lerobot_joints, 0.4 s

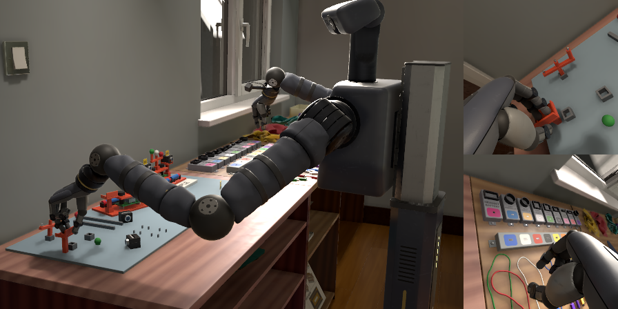R joints 64 66 -45 93 47 -92 49, 572 -498 211, -4 -8 -100, 81 -59 1, 13, tips 15 27 124, 15 66 126, 7 44 74, -10 40 66, -22 39 60. L joints 36 48 -17 83 42 -68 15, 635 453 76, 7 1 -100, -99 -15 -7, 12, tips 15 -33 124, 24 -60 126, 6 -61 125, -10 -40 66, -22 -39 60. Torso joints 609. Base. Camera -346 1424 551, 47 -86 -21, -88 -48 2
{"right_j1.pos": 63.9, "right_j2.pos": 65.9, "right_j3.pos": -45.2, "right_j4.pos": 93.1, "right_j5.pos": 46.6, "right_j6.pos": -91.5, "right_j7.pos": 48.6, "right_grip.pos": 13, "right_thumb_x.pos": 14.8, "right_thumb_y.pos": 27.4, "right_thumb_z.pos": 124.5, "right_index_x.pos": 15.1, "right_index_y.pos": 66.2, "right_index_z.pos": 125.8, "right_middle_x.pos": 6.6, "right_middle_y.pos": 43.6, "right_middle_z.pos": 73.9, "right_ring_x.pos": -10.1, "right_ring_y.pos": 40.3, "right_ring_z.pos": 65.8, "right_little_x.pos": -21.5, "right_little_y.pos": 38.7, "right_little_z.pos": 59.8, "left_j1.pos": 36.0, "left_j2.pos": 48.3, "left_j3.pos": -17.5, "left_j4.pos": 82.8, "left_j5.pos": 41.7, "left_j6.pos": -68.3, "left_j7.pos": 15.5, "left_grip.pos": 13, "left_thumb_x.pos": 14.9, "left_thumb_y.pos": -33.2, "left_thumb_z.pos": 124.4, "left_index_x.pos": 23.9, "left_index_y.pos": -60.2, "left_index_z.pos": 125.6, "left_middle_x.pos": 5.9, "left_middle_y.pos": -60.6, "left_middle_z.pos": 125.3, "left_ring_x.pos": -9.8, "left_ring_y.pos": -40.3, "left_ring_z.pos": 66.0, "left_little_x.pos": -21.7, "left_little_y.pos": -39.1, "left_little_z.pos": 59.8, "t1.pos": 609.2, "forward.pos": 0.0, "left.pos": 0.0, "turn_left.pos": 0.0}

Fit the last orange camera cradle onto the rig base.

{"right_j1.pos": 63.9, "right_j2.pos": 65.9, "right_j3.pos": -45.2, "right_j4.pos": 93.1, "right_j5.pos": 46.6, "right_j6.pos": -91.6, "right_j7.pos": 48.7, "right_grip.pos": 12, "right_thumb_x.pos": 14.7, "right_thumb_y.pos": 27.2, "right_thumb_z.pos": 124.4, "right_index_x.pos": 15.1, "right_index_y.pos": 66.4, "right_index_z.pos": 125.8, "right_middle_x.pos": 6.5, "right_middle_y.pos": 43.5, "right_middle_z.pos": 73.8, "right_ring_x.pos": -10.2, "right_ring_y.pos": 40.3, "right_ring_z.pos": 65.8, "right_little_x.pos": -21.3, "right_little_y.pos": 38.6, "right_little_z.pos": 59.8, "left_j1.pos": 36.0, "left_j2.pos": 48.3, "left_j3.pos": -17.5, "left_j4.pos": 82.8, "left_j5.pos": 41.7, "left_j6.pos": -68.3, "left_j7.pos": 15.5, "left_grip.pos": 0, "left_thumb_x.pos": 14.9, "left_thumb_y.pos": -40.7, "left_thumb_z.pos": 124.4, "left_index_x.pos": 23.9, "left_index_y.pos": -50.2, "left_index_z.pos": 125.7, "left_middle_x.pos": 5.9, "left_middle_y.pos": -51.7, "left_middle_z.pos": 125.2, "left_ring_x.pos": -9.6, "left_ring_y.pos": -40.2, "left_ring_z.pos": 66.0, "left_little_x.pos": -21.5, "left_little_y.pos": -39.1, "left_little_z.pos": 59.9, "t1.pos": 609.2, "forward.pos": 0.0, "left.pos": 0.0, "turn_left.pos": 0.0}
